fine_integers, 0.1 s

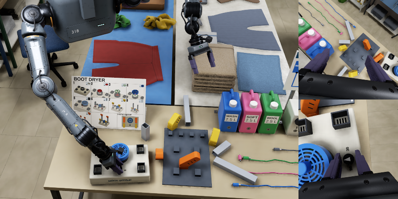R 597 -76 939, 18 43 -88, 92 -39 0, 37. L 471 451 1295, 61 5 -79, 9 -100 0, 94. Base. Camera 1569 -390 2383, -65 32 -69, 44 90 0
59697,-7587,93904,-23419,-15606,-5828,3690,47090,45088,129476,-29412,-1300,-10135,9400,0,0,0

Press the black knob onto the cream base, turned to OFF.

59652,-7628,94546,-23421,-15609,-5826,3690,47093,45095,129471,-29407,-1298,-10142,9400,29,13,5
